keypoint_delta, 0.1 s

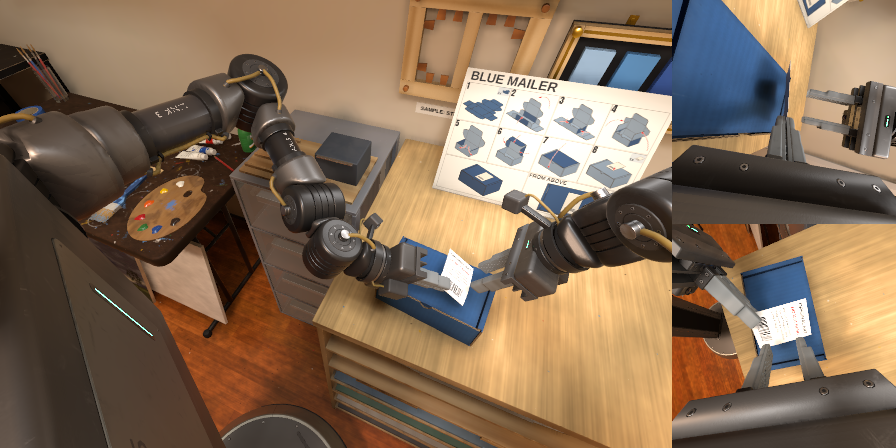R 234 467 281, -38 89 24, 53 0 85, 34. L 165 484 279, 88 46 -3, 44 -86 -27, 0. Base. Camera 584, -2 76 65, 100 3 0

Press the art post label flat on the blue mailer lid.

R485525509501500500500500500 L496513501499505501503497499 B500500500
